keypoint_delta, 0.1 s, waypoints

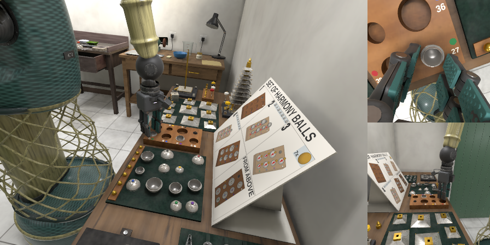R -93 384 576, 0 100 0, -75 0 -66, 34. Camera 429, 4 52 85, 100 -8 0

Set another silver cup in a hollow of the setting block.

R501486492503500504496500498
